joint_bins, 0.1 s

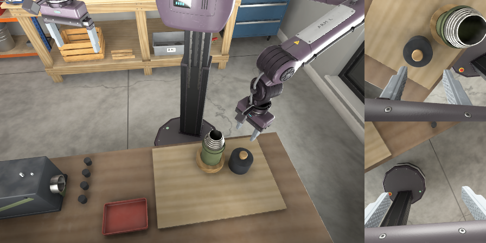R joints -15 133 29 119 -73 39 142, 407 -292 498, 0 0 -100, 0 -100 0, 110. L joints 106 57 -125 113 -66 0 103, 422 267 257, 0 -1 -100, -64 -77 0, 54. Torso joints 897. Base. Camera 901 136 860, -61 -13 -78, -22 97 2

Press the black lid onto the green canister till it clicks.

128 128 128 128 128 128 128 255 116 130 130 121 134 123 120 125 129 128 128 128
